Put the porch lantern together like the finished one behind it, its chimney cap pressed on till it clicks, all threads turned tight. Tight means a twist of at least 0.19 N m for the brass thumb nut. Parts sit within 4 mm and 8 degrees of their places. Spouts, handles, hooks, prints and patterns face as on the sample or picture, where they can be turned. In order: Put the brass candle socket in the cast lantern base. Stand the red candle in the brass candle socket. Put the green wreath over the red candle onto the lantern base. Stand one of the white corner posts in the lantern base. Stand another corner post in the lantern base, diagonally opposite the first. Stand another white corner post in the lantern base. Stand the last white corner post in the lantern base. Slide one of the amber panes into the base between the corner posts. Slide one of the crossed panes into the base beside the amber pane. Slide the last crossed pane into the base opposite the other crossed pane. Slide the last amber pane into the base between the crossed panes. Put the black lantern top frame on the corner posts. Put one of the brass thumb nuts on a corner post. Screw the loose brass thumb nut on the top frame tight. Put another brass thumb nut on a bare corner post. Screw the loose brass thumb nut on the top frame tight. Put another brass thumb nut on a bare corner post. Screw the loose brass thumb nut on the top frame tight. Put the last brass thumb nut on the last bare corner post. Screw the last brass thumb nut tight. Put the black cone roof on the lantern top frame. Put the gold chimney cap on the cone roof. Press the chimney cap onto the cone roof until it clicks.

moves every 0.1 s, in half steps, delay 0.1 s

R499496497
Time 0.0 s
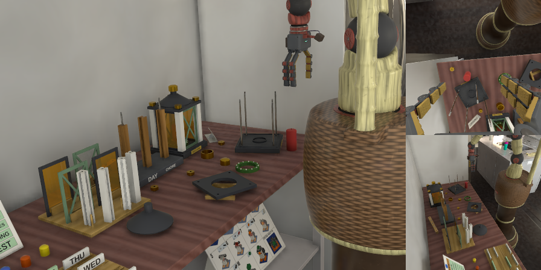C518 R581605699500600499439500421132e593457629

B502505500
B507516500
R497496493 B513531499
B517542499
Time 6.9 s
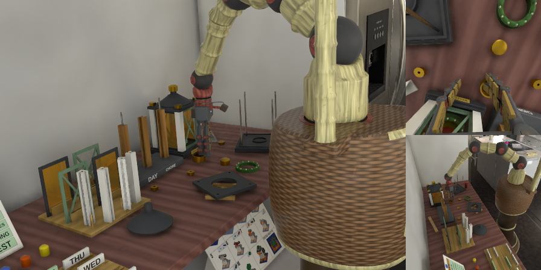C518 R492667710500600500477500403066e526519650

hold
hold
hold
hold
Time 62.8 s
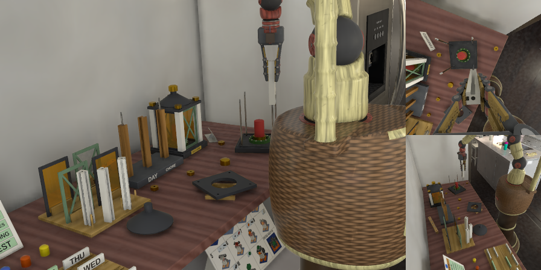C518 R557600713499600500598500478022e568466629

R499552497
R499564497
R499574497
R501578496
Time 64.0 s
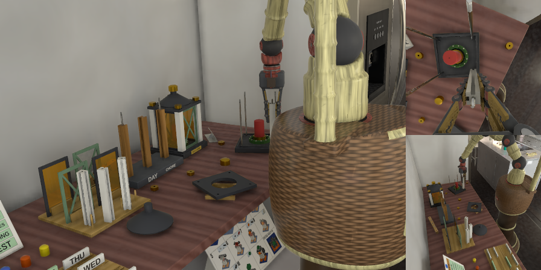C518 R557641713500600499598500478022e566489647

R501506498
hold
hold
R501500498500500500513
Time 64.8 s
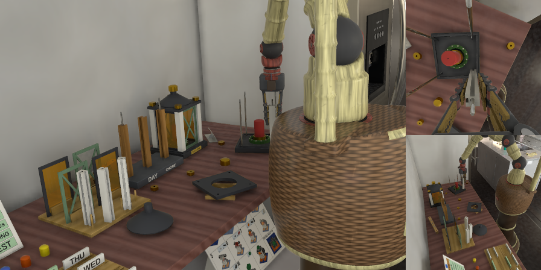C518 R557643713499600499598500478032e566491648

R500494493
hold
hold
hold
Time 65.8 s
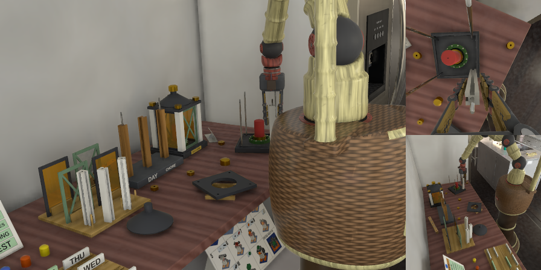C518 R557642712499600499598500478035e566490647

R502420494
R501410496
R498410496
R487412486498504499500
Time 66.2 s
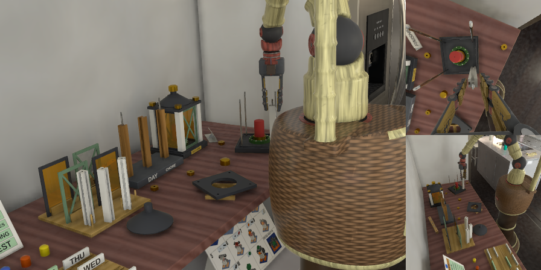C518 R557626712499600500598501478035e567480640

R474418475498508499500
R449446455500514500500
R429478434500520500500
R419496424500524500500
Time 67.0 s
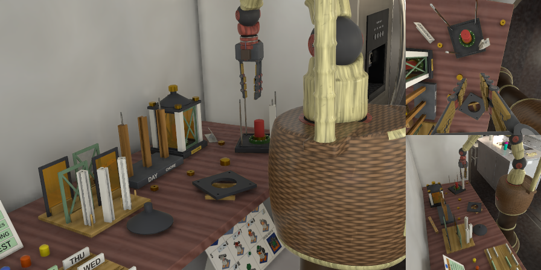C518 R534610692500600500590500455035e556465622

R421502428499522502500
R419504427499524502500
R419504427499524502500
R419506427499524502500
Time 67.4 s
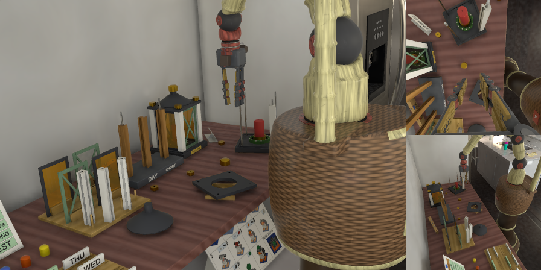C518 R516612677500600500580500440035e548463615

R418504429499524502500
R418504429499524502500
R421506428499524502500
R421506428499522502500
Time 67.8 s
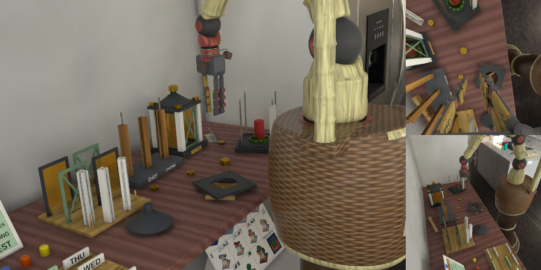C518 R498613661501600500568500427035e539463608

R421506428499522502500
R420504430499524502500
R420504430499524502500
R420504430499524502500
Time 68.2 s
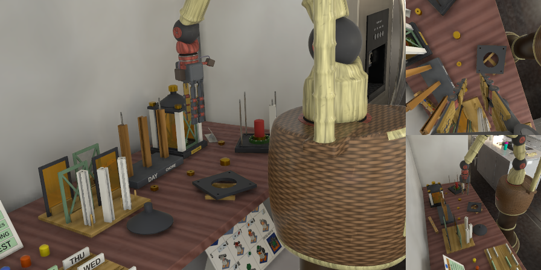C518 R481615646501600500554500416035e530464601

R420506430499524502500
R420506430499522502500
R420504430498522503500
R421504431498524503500
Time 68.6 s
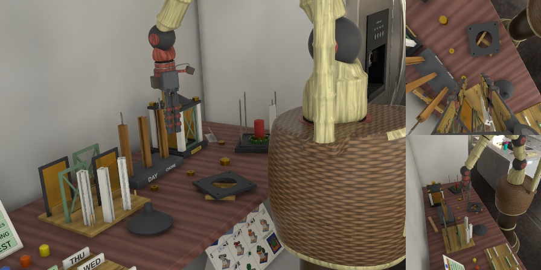C518 R463617630501600501538500408035e520466594

R423506432499524502500
R420506433499524502500
R420504433499522502500
R425502436499522502500
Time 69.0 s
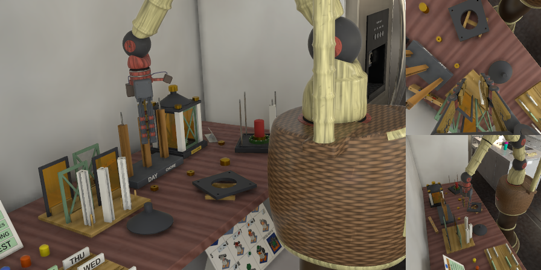C518 R446619615501600500521500402035e510471587

R432502441499520502500
R450502456499516502500
R469500471499510502500
R487498486
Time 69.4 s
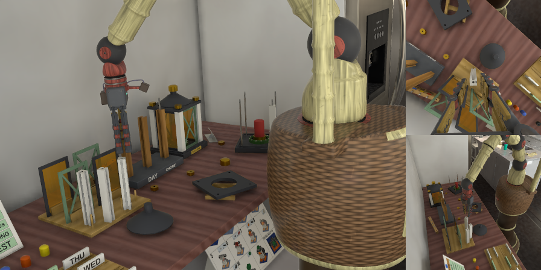C518 R431620602501600501506500400035e502475581

hold
hold
hold
Re488500504
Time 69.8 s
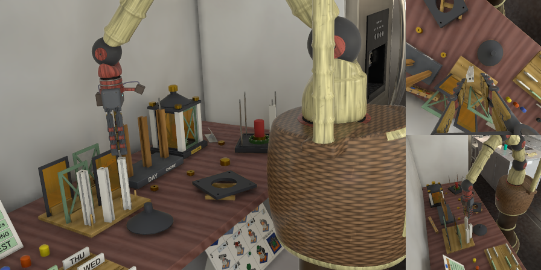C518 R429620601501600500505500400035e501476580

hold
hold
hold
R504496501
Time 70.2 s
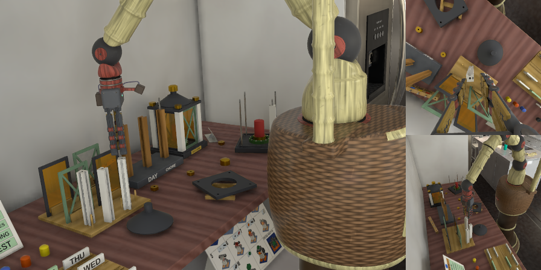C518 R429620600501600500505500400035e501476580

hold
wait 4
R505496503
hold
hold
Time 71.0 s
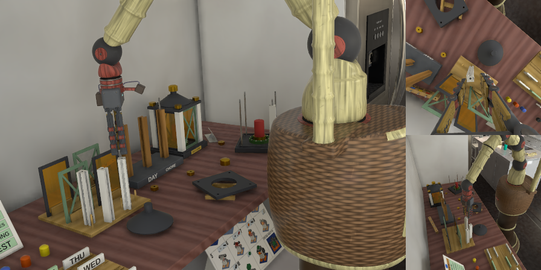C518 R429620601501600500505500400035e501476580

R504496501
hold
R504500501
R502514508
R498530513499498502500
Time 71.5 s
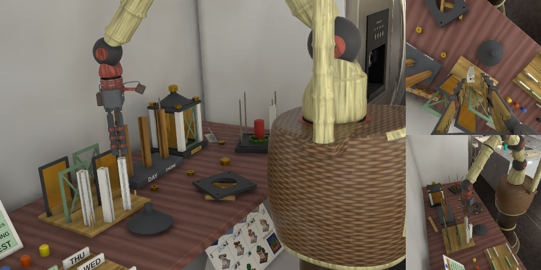C518 R429621601501600500505500400035e501476580

R499550512
R498564506502498501500
R502572501
R504568498
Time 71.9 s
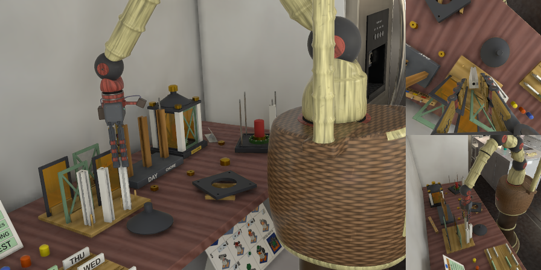C518 R428633603501600500506500400035e496483583

R506554499
R504538501
R503518502
R503502499
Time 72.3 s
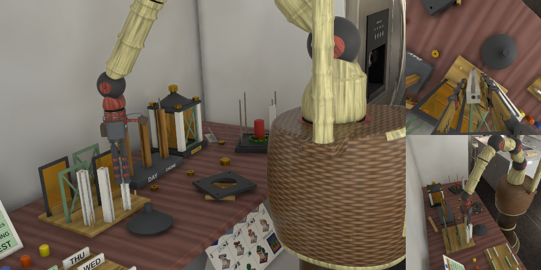C518 R428645603501600500506500400035e491491584

R503496499
hold
R503496499500500500475
hold
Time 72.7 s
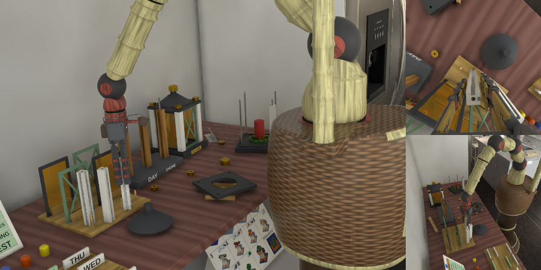C518 R428645603501600500506500400035e490492584

hold
hold
hold
hold
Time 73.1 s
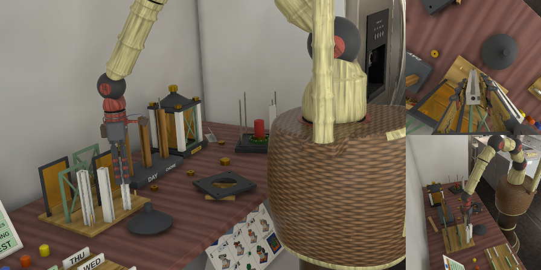C518 R428645603501600500506500400027e490492584

hold
hold
hold
hold
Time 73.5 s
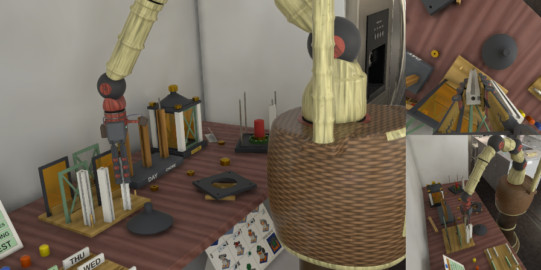C518 R428645603501600500506500400022e490492584

R503494499
R503478499
R504456501
R503430502
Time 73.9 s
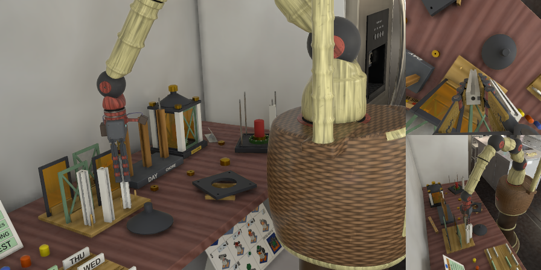C518 R428643603500600500506500400022e491491584

R504414501
R503406499
R503404499
R503406499
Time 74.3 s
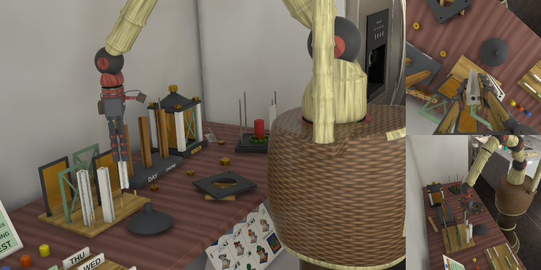C518 R428625603500600500506500400022e498480582

R503406502
R509404508
R518408520
R537434548500502500500
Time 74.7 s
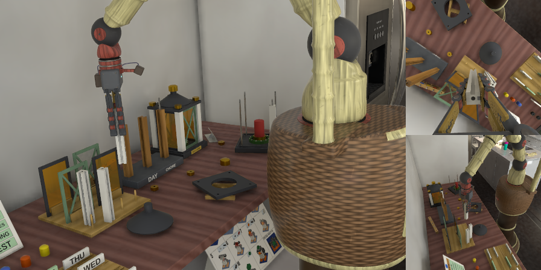C518 R429605604500600500506500400022e507469580

R556464577500506500500
R566484592498506499500
R567488593500506500500
R566490592
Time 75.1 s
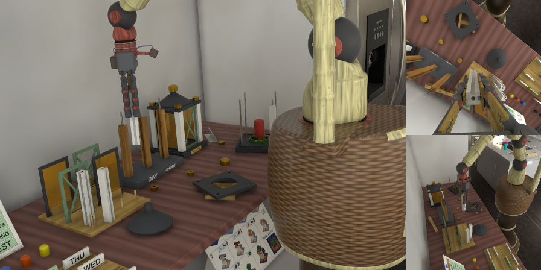C518 R440598621500600499503499400022e516463585

R568490588501504498500
R567488590501506498500
R567488593503506499500
R567490593503506499500
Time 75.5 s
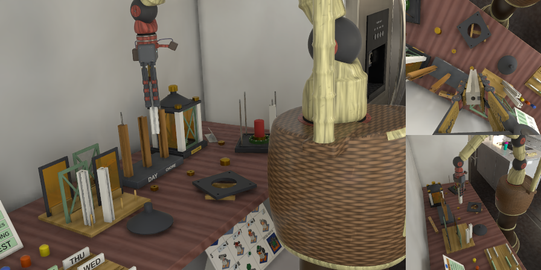C518 R454596640500600499499499400022e523462593

R568490591501506498500
R567490590501504498500
R566490592503504499500
R567490593503506499500
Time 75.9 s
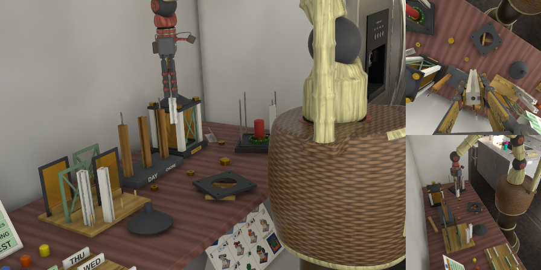C518 R468595660500600499495499400022e529462601

R568488591501506498500
R567488590501506498500
R565490589
R565490589502504501500
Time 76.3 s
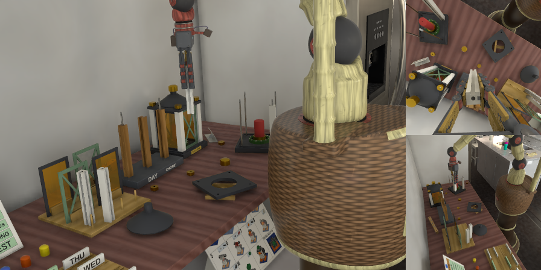C518 R482593680500600499491499400022e535463610

R565490589502506501500
R567490590503506499500
R565490589501506498500
R565490589501506498500
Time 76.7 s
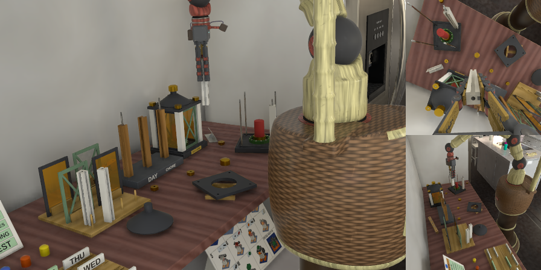C518 R496592701500600499487499401022e540467620

R565490586503506499500
R565492586503506499500
R565492586
R565494586501504498500
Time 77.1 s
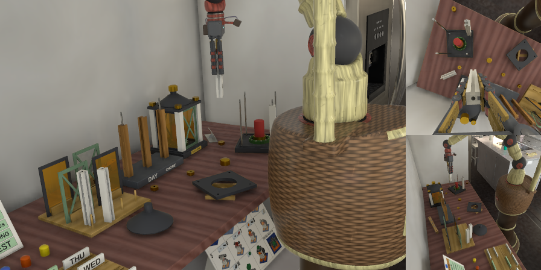C518 R510590721500600499483499402022e546473631

R565498586501506498500
R563500585503506499500
R558500581503506499500
R551498567503504499500
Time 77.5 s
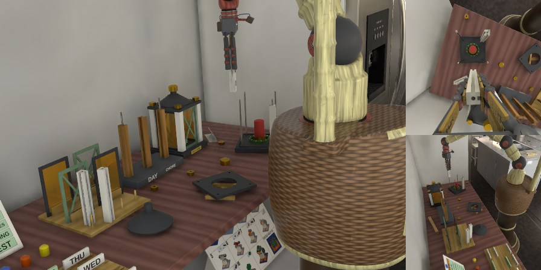C518 R524591740500600499479499402022e551483643

R540498552
R524498529503502499500
R511496512
R503494502
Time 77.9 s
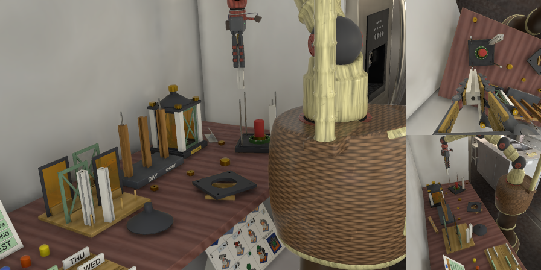C518 R531592751500600500477500403022e554491651

hold
hold
hold
hold
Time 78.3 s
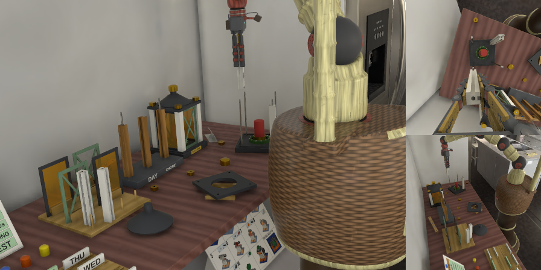C518 R531591751500600500477500403022e555492652

hold
R500496493
R497496491
hold
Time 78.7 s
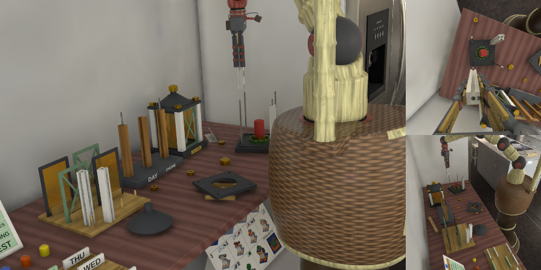C518 R531591751500600500477500403022e555492651

hold
hold
hold
hold
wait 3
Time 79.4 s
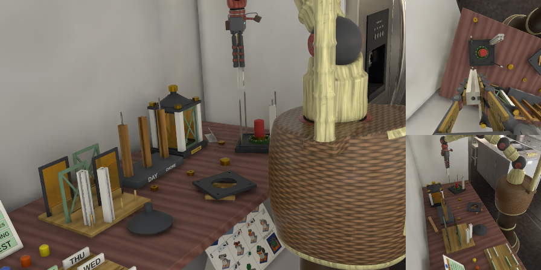C518 R531591751500600500477500403022e554492651

R509498494
R516502494
R518504495
R515506496
R508506496
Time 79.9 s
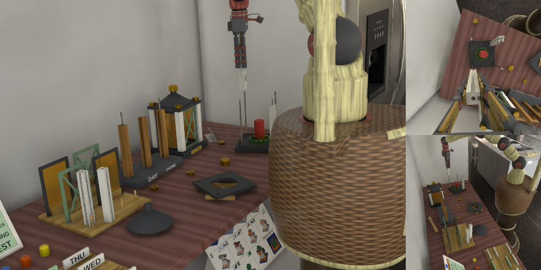C518 R533593750500600500477500403022e556491651

R502504497
R501502496
R499502494
R501502496
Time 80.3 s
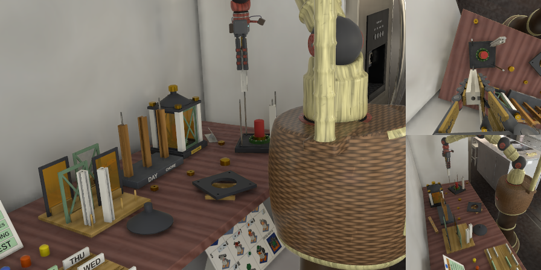C518 R534595751500600500477500403022e556492652

R501502496
hold
hold
hold
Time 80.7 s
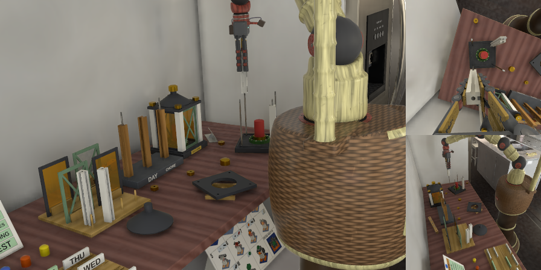C518 R534596750500600500477500403022e556492652

R501504496
R501512496
R501516496
R501510496
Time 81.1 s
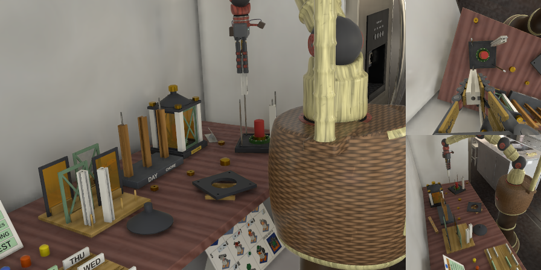C518 R534598750500600500477500403022e556493652

R501504496
hold
hold
R503500492
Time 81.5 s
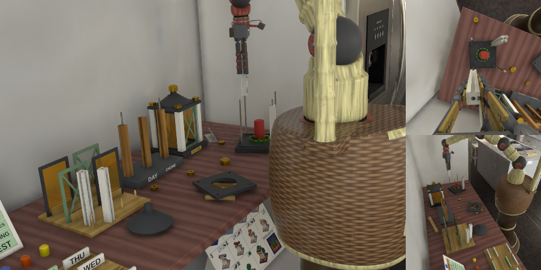C518 R534599750500600500477500403022e556494652

R505498489
R503498492
R499498497
R495496504
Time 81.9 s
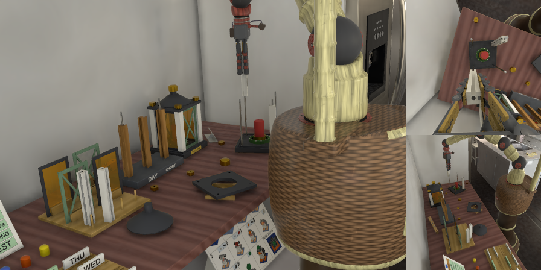C518 R535599750500600501477501403022e556493652

R495494504
R498498499
R503498492
hold
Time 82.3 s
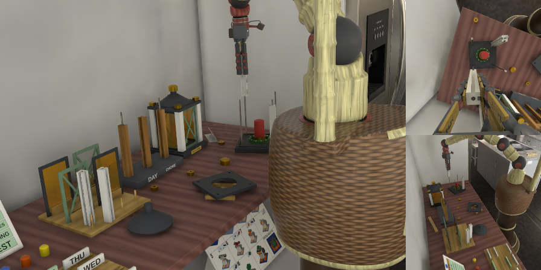C518 R534599751501600500477500403022e555495653

hold
hold
hold
R501514496
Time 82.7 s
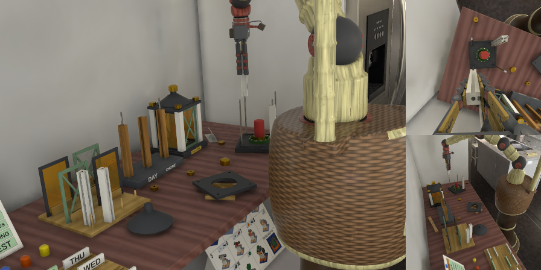C518 R534599751500600500477500403022e556494652

R501532496
R501554496
R499564497
R499574497
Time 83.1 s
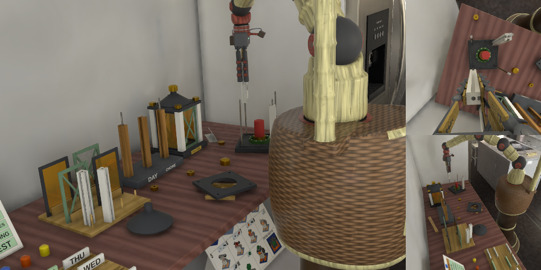C518 R534609750500600500477500403022e555497654

R501578496
R501580496
R501578496
R501572496
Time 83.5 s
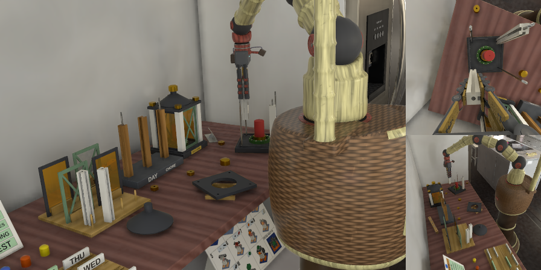C518 R534627751501600500477500403022e554506658

R501564496
R501548496
R501530496
R501518496
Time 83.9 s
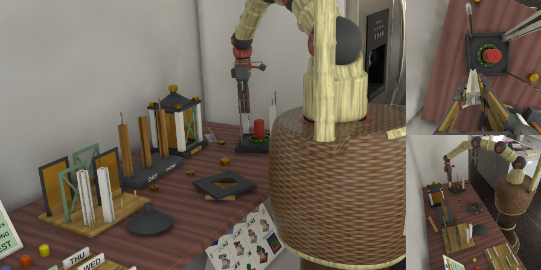C518 R534640751500600500477500403022e554516661

R501512496
R501508496
hold
hold
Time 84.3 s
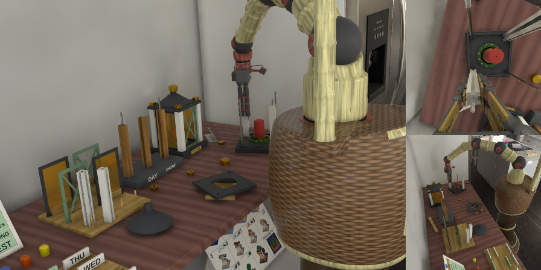C518 R534643751500600500477500403022e554518662

R501500496500500500513
hold
hold
hold
hold
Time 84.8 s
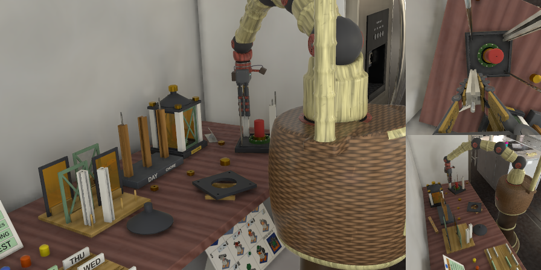C518 R534643750500600500477500403023e554518662

hold
hold
hold
hold
